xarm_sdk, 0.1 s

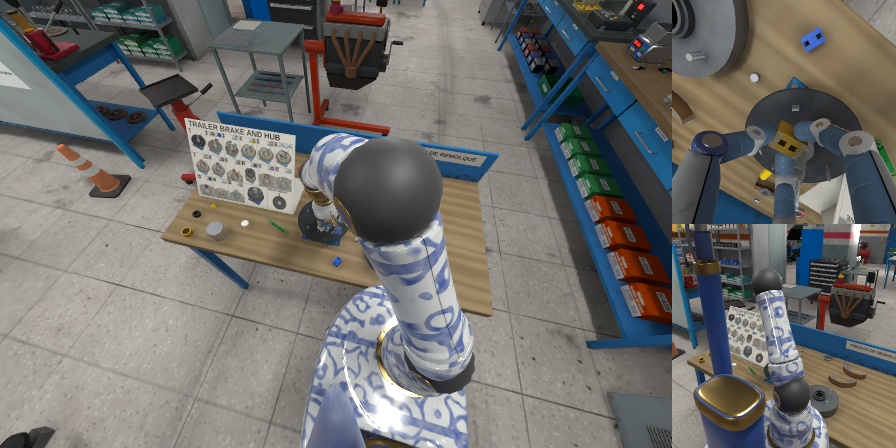R 383 272 976, 16 -12 -98, -7 99 -13, 20, tips 0 -17 145, 17 10 146, -15 9 146. Base. Head 14 59. Camera 6 168 1597, 50 13 -85, 25 -97 0
arm.set_servo_cartesian([383.4, 271.6, 975.7, -172.3, 8.4, -175.0])
arm.set_gripper_position(120)
arm.move_thumb(0.0, -16.8, 145.5)
arm.move_index(16.7, 9.5, 145.8)
arm.move_middle(-15.4, 9.4, 145.7)
base.move(0.0, 0.0, 0.0)
head.move(14.2, 58.6)

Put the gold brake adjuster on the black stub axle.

arm.set_servo_cartesian([372.5, 306.2, 950.5, -172.8, 8.3, -178.0])
arm.set_gripper_position(32)
arm.move_thumb(0.0, -7.3, 140.4)
arm.move_index(-0.2, 2.5, 136.8)
arm.move_middle(0.4, 2.0, 137.7)
base.move(0.0, -0.2, 0.0)
